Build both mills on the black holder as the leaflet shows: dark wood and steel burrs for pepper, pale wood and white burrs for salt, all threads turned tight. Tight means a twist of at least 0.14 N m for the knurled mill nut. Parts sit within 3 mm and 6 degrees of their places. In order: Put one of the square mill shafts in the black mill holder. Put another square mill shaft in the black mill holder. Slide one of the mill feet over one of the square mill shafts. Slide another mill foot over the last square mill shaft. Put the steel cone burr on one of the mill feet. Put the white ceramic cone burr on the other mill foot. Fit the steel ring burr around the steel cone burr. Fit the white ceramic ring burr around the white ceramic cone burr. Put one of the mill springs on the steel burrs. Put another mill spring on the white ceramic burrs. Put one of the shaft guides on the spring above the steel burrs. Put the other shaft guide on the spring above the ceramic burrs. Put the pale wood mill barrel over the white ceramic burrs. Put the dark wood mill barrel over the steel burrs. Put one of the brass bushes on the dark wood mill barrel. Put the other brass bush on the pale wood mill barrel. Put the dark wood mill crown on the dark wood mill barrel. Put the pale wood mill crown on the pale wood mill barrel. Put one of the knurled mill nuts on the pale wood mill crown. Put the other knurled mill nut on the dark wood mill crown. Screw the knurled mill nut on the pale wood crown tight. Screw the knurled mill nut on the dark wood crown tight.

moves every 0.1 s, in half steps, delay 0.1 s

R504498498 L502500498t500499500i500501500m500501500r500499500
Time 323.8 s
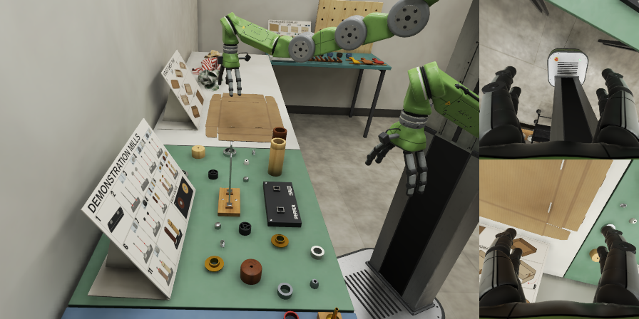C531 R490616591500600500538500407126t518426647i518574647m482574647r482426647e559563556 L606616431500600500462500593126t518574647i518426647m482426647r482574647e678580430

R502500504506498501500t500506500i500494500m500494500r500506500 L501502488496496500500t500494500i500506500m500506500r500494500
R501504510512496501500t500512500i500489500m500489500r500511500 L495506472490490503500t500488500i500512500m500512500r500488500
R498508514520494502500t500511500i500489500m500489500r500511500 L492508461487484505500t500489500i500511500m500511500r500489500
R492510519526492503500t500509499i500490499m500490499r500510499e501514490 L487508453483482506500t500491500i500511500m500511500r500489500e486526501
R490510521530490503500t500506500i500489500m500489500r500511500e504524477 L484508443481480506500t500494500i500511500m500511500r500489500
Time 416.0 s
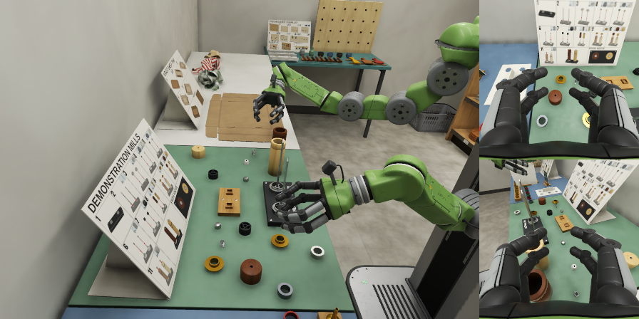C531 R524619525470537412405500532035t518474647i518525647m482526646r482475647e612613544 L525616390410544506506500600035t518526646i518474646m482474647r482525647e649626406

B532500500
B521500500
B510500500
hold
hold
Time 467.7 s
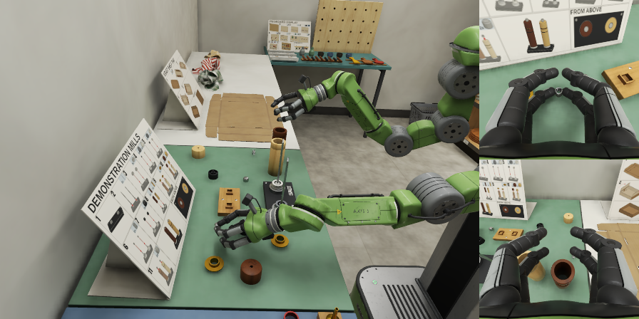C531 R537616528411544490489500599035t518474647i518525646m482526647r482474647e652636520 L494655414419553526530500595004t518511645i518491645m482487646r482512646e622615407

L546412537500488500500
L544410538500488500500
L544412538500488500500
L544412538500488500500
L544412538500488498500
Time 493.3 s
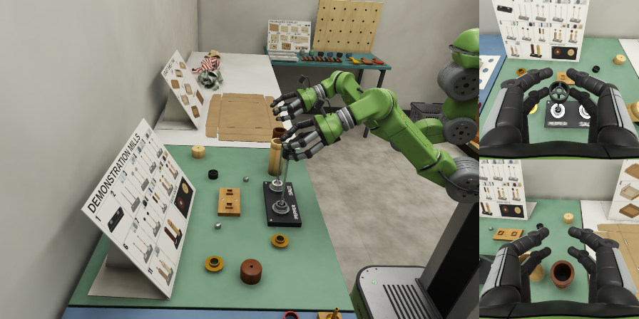C531 R536616528411544490488500599028t518478647i518522646m482522647r482478647e655630519 L535607446415553498498500600020t518518645i518483645m482477646r482524646e651614426

L502522500
L502534500
L504546498
L502558498
L502568498
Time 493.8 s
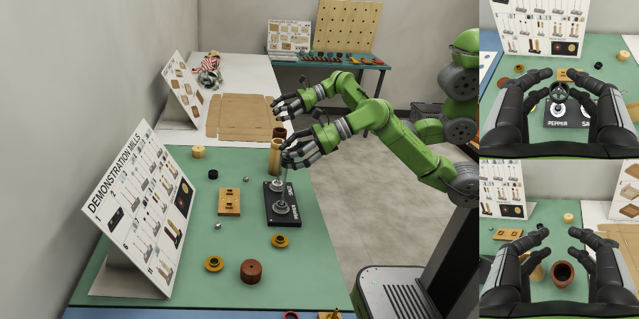C531 R536616528411544490488500599028t518478647i518522646m482522647r482478647e655630519 L536615446415553498498500600020t518518645i518483645m482477646r482524646e653618425

L502572498
L502572500
L502572500
L504572500
L504566498
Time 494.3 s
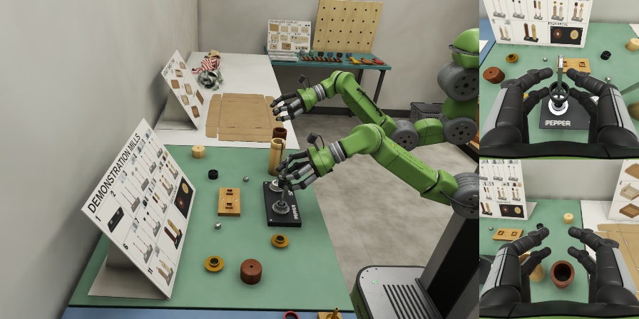C531 R536616528411544490488500599028t518478647i518522646m482522647r482478647e655630519 L535633446415553498498500600020t518518645i518483645m482477646r482524646e658625423

L502558498
L502542500
L502524500
L502516500
L502514500
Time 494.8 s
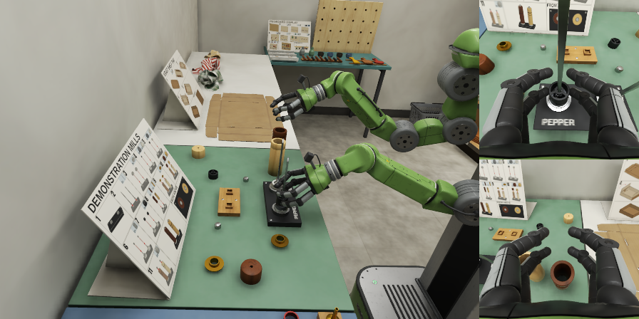C531 R536616528411544490488500599028t518478647i518522646m482522647r482478647e655630519 L535647446415553498498500600020t518518645i518483645m482477646r482524646e660630422

Lt500504501i500496501m500503499r500497499
L502502498t500511502i500489502m500495500r500504500
Lt500514501i500485501m500490500r500509500
Li500488501m500490500r500509500
L502498500t500506500
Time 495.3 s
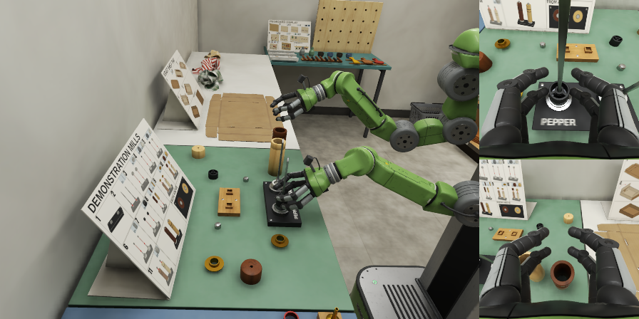C531 R536616528411544490488500599028t518478647i518522646m482522647r482478647e655630519 L535649446415553498498500600039t518528646i518474646m482473646r482528646e660631422

Lr500502500
Lm500499500
hold
hold
R485504488502494498500t500495500i500506500m500506500r500494500 L518488500
R467510473502486496500t500489500i500511500m500511500r500489500 L536476498
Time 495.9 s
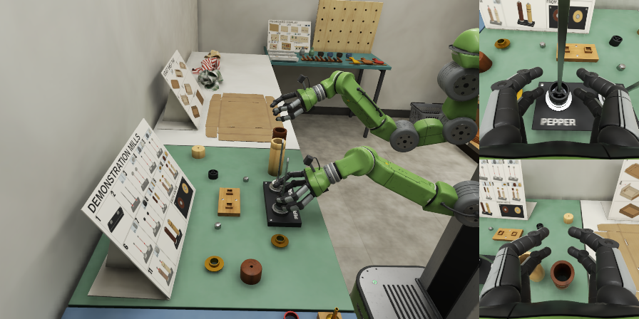C531 R536616528411544489488500599029t518478647i518522646m482522647r482478647e655630519 L536649446415553498498500600051t518534646i518467647m482466646r482534646e660631422

R445518458503476494500t500490500i500511500m500511500r500489500 L549462491
R430526445505470491500 L550454479
R421534440505468489500 L533450450500502502500
R419542440505466489500 L510452423500504504500
R421550440505464489500 L496452406501504506500
